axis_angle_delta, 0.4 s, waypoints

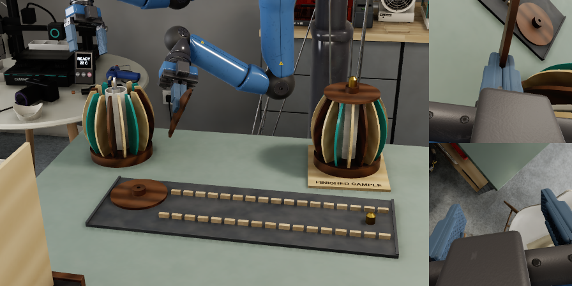R 599 199 1072, -17 50 -85, 61 73 31, 94. L 311 442 990, -9 83 -56, 91 30 30, 5. Base. Camera 117 1900 1593, 6 -90 -43, -100 -6 -2

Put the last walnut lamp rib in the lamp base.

right position: 0.0 0.0 0.0
left position: 8.6 -10.8 0.8; rotation: 0.65 0.53 -0.54 25.9; gripper: 0.0
base: 0.0 0.0 0.0
